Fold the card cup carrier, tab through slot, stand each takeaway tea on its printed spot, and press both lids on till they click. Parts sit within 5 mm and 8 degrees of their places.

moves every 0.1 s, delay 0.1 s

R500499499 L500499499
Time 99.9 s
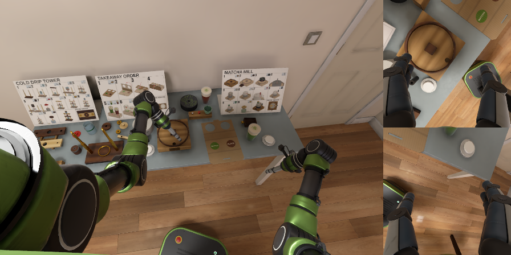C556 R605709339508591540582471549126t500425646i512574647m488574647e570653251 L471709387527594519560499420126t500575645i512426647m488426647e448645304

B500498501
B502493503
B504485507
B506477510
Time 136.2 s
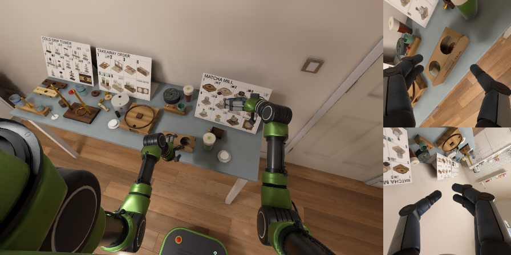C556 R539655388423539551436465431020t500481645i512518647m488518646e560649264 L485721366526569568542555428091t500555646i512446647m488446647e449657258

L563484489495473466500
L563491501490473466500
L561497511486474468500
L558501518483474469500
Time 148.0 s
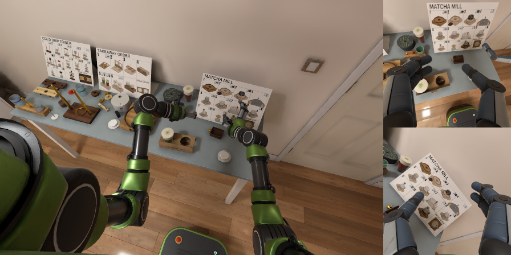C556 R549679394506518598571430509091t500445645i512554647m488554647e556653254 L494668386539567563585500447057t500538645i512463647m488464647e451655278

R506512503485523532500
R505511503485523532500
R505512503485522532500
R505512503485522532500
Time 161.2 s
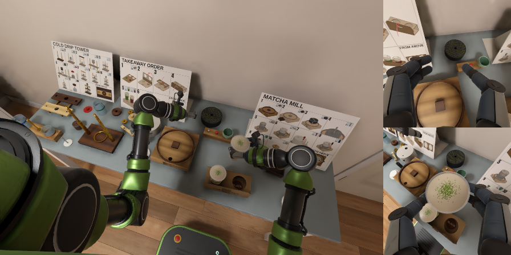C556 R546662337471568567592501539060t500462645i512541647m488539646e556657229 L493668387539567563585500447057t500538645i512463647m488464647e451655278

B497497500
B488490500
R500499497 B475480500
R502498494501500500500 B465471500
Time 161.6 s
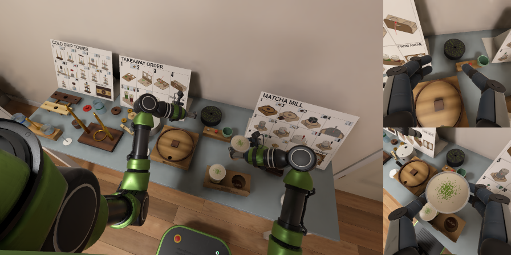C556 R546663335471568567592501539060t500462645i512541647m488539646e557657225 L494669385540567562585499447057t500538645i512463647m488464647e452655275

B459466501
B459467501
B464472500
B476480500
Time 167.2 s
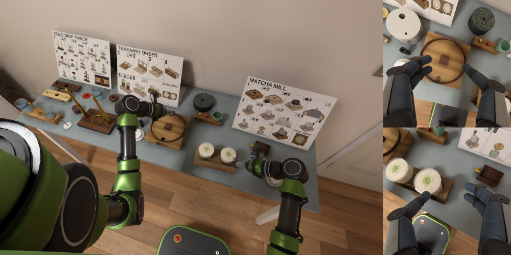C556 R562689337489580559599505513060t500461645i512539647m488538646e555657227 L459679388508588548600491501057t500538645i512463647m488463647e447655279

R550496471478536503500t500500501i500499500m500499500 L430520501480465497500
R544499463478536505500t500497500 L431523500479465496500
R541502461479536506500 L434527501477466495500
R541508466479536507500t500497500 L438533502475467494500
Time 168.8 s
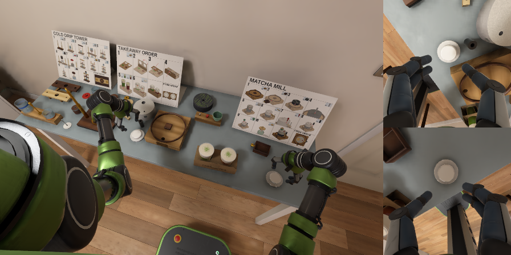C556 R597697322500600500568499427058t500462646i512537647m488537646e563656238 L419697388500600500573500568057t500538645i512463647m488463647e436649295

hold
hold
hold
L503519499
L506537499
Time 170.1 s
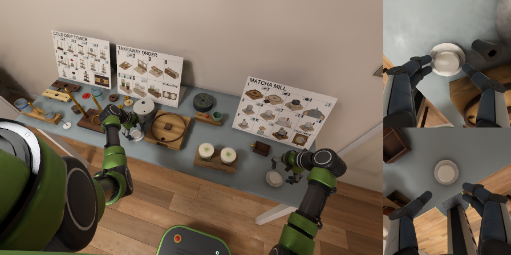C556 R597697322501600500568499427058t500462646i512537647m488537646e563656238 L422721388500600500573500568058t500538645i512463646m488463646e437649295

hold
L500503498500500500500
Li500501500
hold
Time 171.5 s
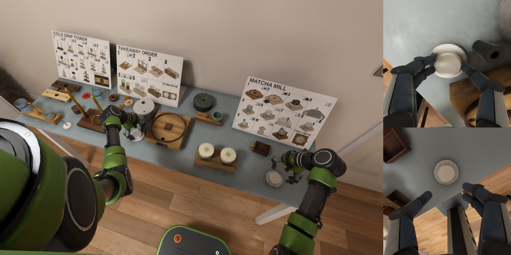C556 R597697322501600500568499427058t500462646i512537647m488537646e563656238 L422721388500600500573500568049t500537646i512471647m488471647e437649295

Lt500493499i500503499m500503499
Lt500488497i500506498m500506498
Lt500485497i500509498m500509498
Li500510498m500510498
Li500511498m500511498
Lm500512498
L500496499
L500482499
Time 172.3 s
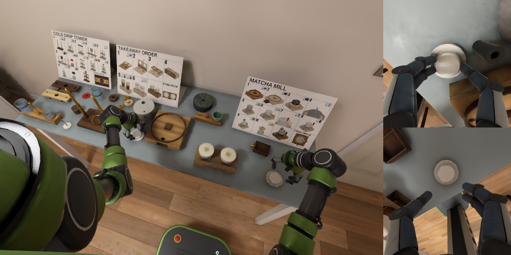C556 R597697322501600500568499427058t500462646i512537647m488537646e563656238 L422721388500600500573500568043t500533645i512472646m488473646e437649295

L501466498
L504452497
L510447494500501500500
L522446489500503500500t500487497i500510497m500510497
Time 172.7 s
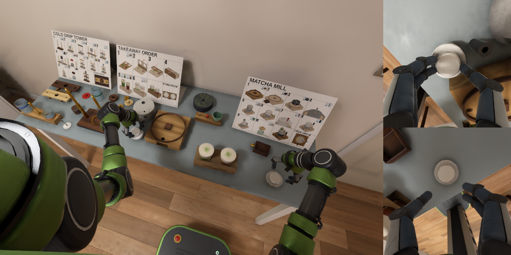C556 R597697322501600500568499427058t500462646i512537647m488537646e563656238 L422711387500600500573500568042t500532645i512473646m488474647e438650293

L534448483499506500500
L545451477499507500500
L551453475499508500500
L554456473500508500500
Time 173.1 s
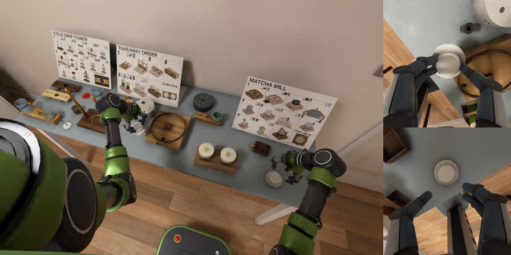C556 R597697322501600500568499427058t500462646i512537647m488537646e563656238 L435693382500600500578500563040t500532645i512474646m488474646e442652288

L554457473500509500500
L555459473499509499500
L557462472499509499500
L559466471499509499500
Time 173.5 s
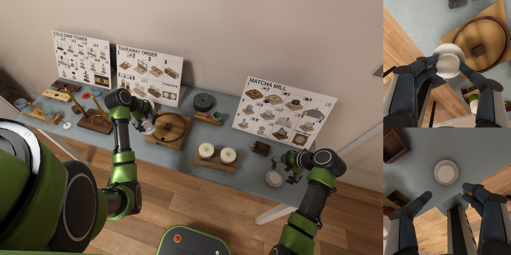C556 R597697322501600500568499427058t500462646i512537647m488537646e562656238 L450682375499600501583500556040t500531645i512474646m488475646e446654283

L561471470499510500500
L563478469500510500500
L564484469500510499500
L565493468500510499500
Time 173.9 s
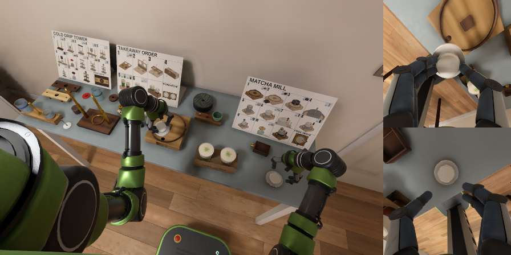C556 R597697322501600500568499427058t500462646i512537647m488537646e562656238 L471672364499600500589501546040t500531645i512474646m488475646e451655279

L565500468499510499500
L565508468499510499500
L564515468499510499500
L563520469500510499500
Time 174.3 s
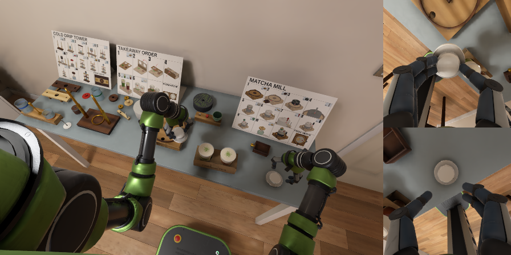C556 R597697322501600500568499427058t500462646i512537647m488537646e562656238 L492674355499600500593501536040t500531644i512474646m488475646e454656274

L563522469500510499500
L562523469500510499500
L559522471500510499500
L543516478
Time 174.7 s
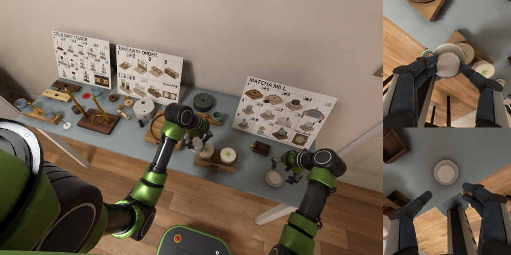C556 R597697323500600500568499427058t500462646i512537647m488537646e562656238 L509680347499600500596501527040t500531644i512474646m488475646e456656271

L525509487
hold
hold
hold
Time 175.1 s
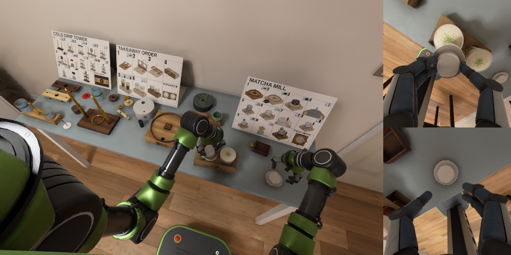C556 R597697323500600500568500427058t500462646i512537647m488537646e562656238 L518683342500600500597500523040t500531644i512474646m488475646e456656270

hold
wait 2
L498500500
hold
hold
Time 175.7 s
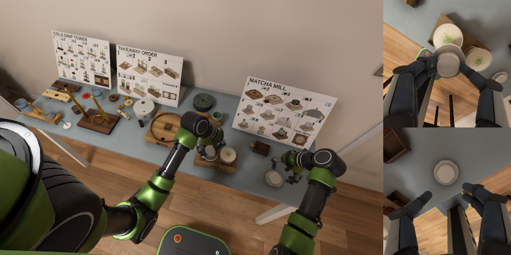C556 R597697323500600500568500427058t500462646i512537647m488537646e562656238 L518683342500600500597500523040t500531644i512474646m488475646e456656270

hold
hold
L496505511
L493511522
L491517527
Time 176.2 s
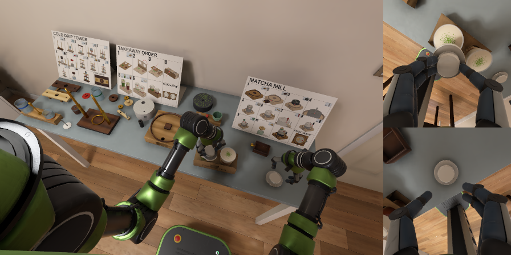C556 R597697323500600500568500427058t500462646i512537647m488537646e562656238 L517684344500600500597500523040t500531644i512474646m488475646e457656272

L492520523
L494521514
L497519507
L499515502
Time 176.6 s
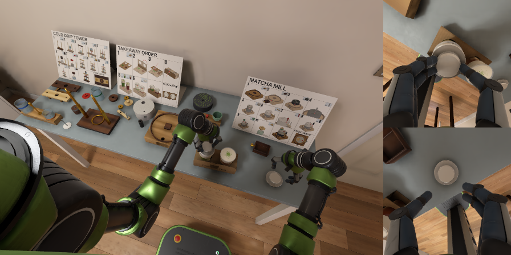C556 R597697322500600500568499427058t500462646i512537647m488537646e562656238 L515690351500600499597500523040t500531644i512474646m488474646e457656274

L499512500
L499510499
R500500500 L499512499
hold
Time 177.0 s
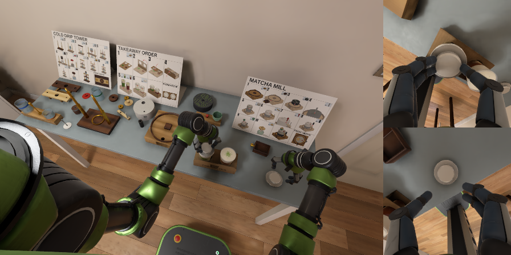C556 R597697323500600500568500427058t500462646i512537647m488537646e562656239 L515694352500600500597500523043t500532645i512472646m488473646e457656274

L499508499
hold
hold
L499504499
L499501499t500489498i500509499m500509499
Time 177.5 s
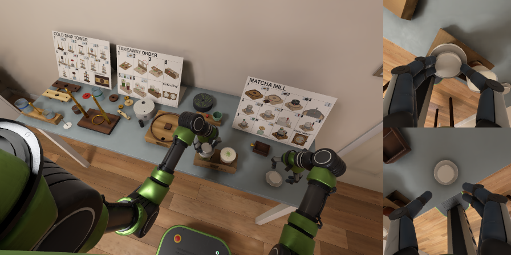C556 R597697323500600500568500427058t500462646i512537647m488537646e563656239 L516694352500600500597500523045t500534645i512472645m488472646e457656274

L499500499t500496500i500503500m500503500
L499499499t500501500i500499500m500499500
L499499498t500502500i500498500m500498500
L499496498t500503500i500497500m500497500
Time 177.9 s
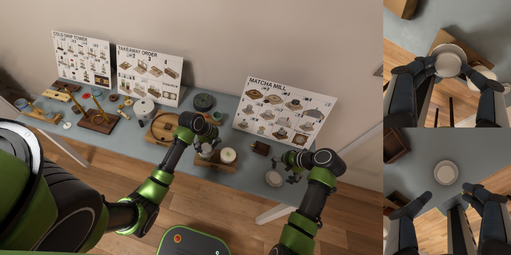C556 R597697323500600500568500427058t500462646i512537647m488537646e562656238 L515694352500600500597500523048t500535645i512470646m488471646e457656274

L499486498t500503500i500497500m500497500
L499473499501501500500i500497500
L496465501504505499500t500501500i500496500m500496500
L492463503508509498500t500499500i500496500m500496500
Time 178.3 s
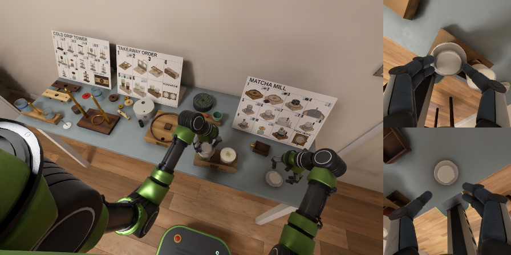C556 R597697323500600500568500427058t500462646i512537647m488537646e562656238 L515688351500600501598500522054t500538645i512467646m488467646e458656274

L484469506514516497500
L477475509519522496500t500500501i500498501m500497501
L472480512523526495500
L468482514525527494500
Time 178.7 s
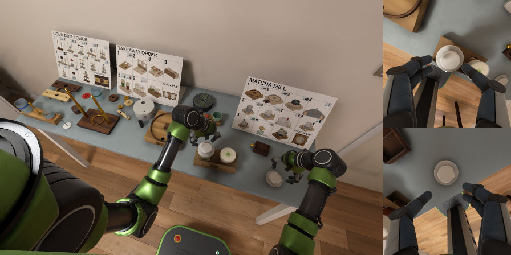C556 R597697323500600500568500427058t500462646i512537647m488537646e562656238 L509679354506598518600494501058t500538645i512463647m488463647e455656271

L467483515526526494500
L465484516527525494500
L465484516529524495500
L464483517530523494500
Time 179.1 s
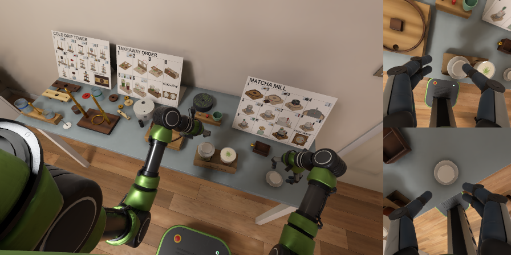C556 R597697323500600500568500427058t500462646i512537647m488537646e562656238 L501674359519590539596491474058t500538646i512463647m488463647e451657264

L463483517531521494500
L465484517530519494500
L474488512523513495500
hold
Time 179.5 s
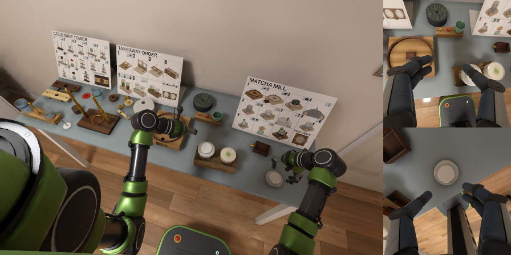C556 R597697323500600500568500427058t500462646i512537647m488537646e563656238 L490669366536572559587497451058t500538646i512463647m488463647e449657260

L494497502506503499500
hold
hold
hold
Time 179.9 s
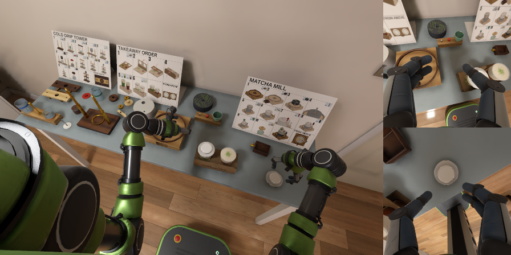C556 R597697323500600500568499427058t500462646i512537647m488537646e562656238 L487668367540567563585500447058t500538646i512463647m488463647e449657259

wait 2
R499499499
hold
R499499498
hold
R499499499
hold
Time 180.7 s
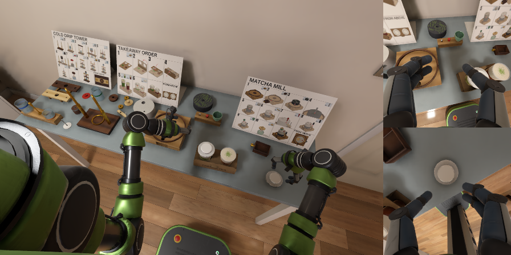C556 R597697323500600500568499427058t500462646i512537647m488537646e562656238 L488668367539567563585500447058t500538646i512463647m488463647e449657259

hold
R502518502
R505536505
R507549506
R506548506
R504541504
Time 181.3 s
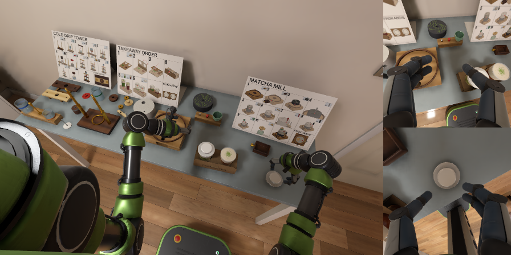C556 R598708324500600499568499427058t500462646i512537647m488537646e563656240 L488668367539567563585500447058t500538646i512463647m488463647e449657259

R502533502501500500500
R501528500
R500524499
R500517499
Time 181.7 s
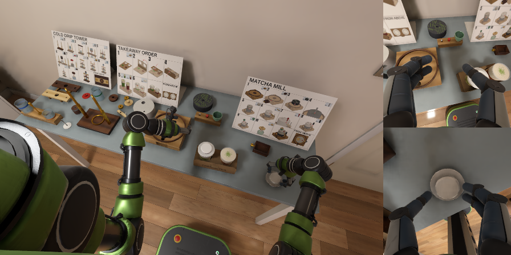C556 R599719325500600500568500427058t500462646i512537647m488537646e564656240 L487668367539567563585500447058t500538646i512463647m488463647e449657259

hold
hold
hold
hold
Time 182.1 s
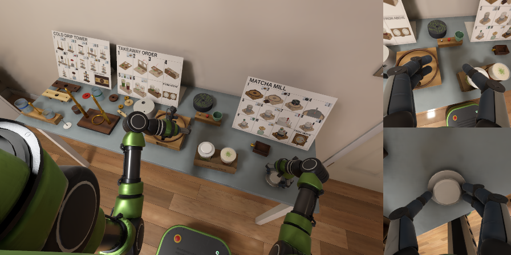C556 R599721325501600500568500427058t500462646i512537646m488537646e564656241 L488668367539567563585500447058t500538646i512463647m488463647e450657259

R500501499
R500499499t500504500i500496501m500496501
R500498499t500505500i500495500m500495500
Rt500505500i500495500m500495500
Rt500501500i500495500m500495500
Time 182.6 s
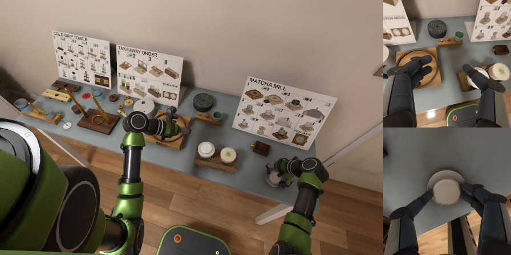C556 R599721325500600500568500427051t500465646i512534647m488533646e564656240 L488668367539567563585500447058t500538646i512463647m488463647e449657259

Rt500499500i500495500m500495500
Ri500501500m500495500
R499499499i500501500m500495500
Rt500501500i500499500m500499500
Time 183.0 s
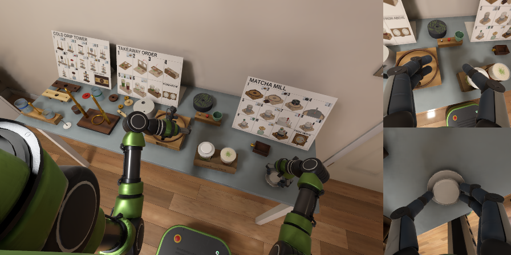C556 R599721325500600500568500427050t500464646i512533647m488529647e564656240 L488668367539567563585500447058t500538646i512463647m488463647e449657259

Rt500507499i500494499m500497499
Rt500512497i500490498m500494498
Rt500514497i500489498m500490498
Rm500490498
Rt500513498i500489498m500489498
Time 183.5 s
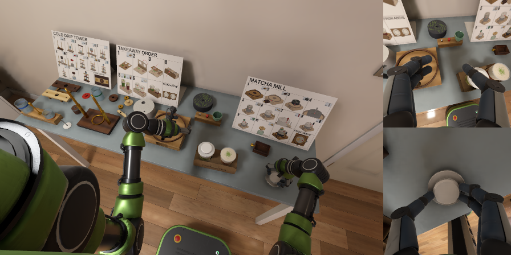C556 R599721325500600500568500427043t500468645i512529646m488528646e564656240 L488668367539567563585500447058t500538646i512463647m488463647e449657259

hold
R500497499
R500484499
R499469499
R497456500
R493451500
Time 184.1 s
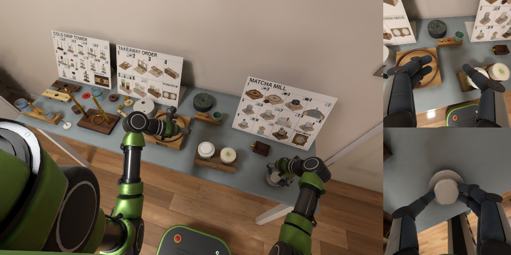C556 R599716325500600500568500427041t500469645i512528646m488527646e563656240 L487668367539567563585500447058t500538646i512463647m488463647e449657259

R482449503t500512497i500489497m500489497
R471448505
R460450507
R453452508
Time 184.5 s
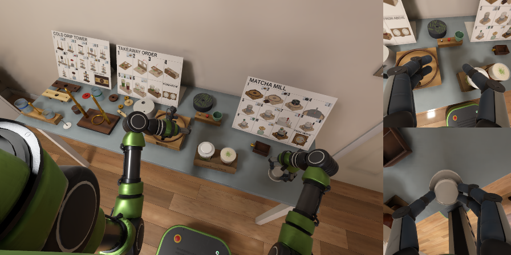C556 R592698327501600500568500427040t500470645i512527646m488526646e562656239 L487668367539567563585500447058t500538646i512463647m488463647e449657259

R449455509
R447458510
R444463511
R441469511
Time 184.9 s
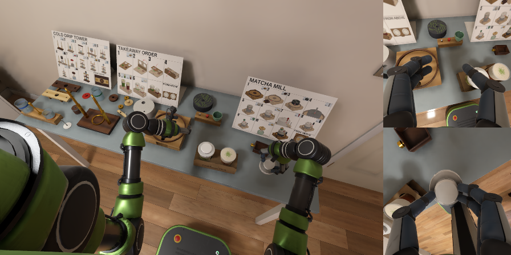C556 R578686330501600500568500427039t500470645i512527646m488526646e560656240 L488668367539567563585500447058t500538646i512463647m488463647e449657259

R438478512
R435486512
R434497512
R434505512
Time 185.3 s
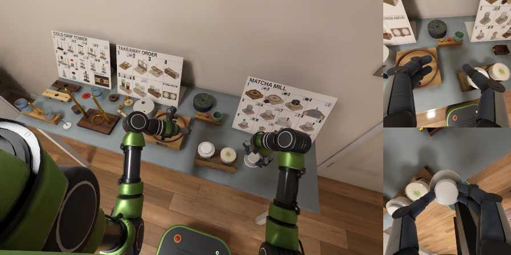C556 R558679334501600500568499427039t500470645i512527646m488526646e557656242 L488668367539567563585500447058t500538646i512463647m488463647e449657259

R434511512
R438513511
R454510508
hold
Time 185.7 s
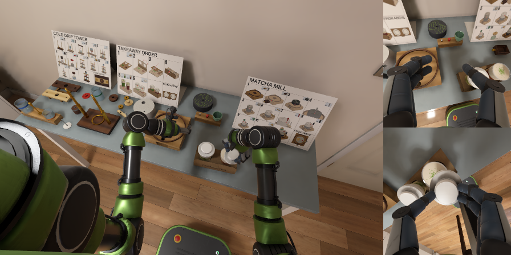C556 R538682338501600500568499427039t500470645i512527646m488526646e554656244 L488668367539567563585500447058t500538646i512463647m488463647e449657259

hold
hold
hold
hold
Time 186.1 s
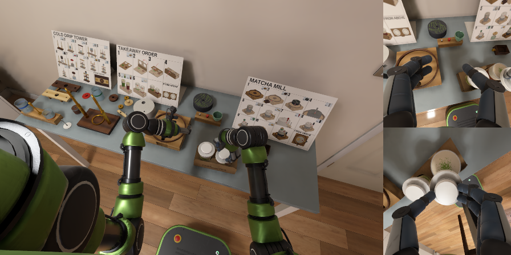C556 R534683338500600500568500427039t500470645i512527646m488526646e553656244 L488668367539567563585500447058t500538646i512463647m488463647e449657259

hold
hold
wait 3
R511505508
R520511516
